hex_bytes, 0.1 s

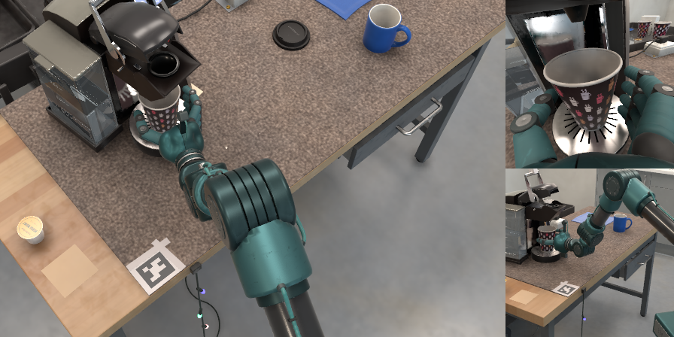R -153 1173 806, -40 14 90, 92 9 39, 92, tips 0 -56 145, 35 54 147, 12 54 147, -12 54 147, -35 54 147. Camera 2022, 3 87 49, 100 -3 0

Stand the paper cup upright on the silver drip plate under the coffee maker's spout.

7F27FC75F80080080043B800800800800800800800800800800800800800800800
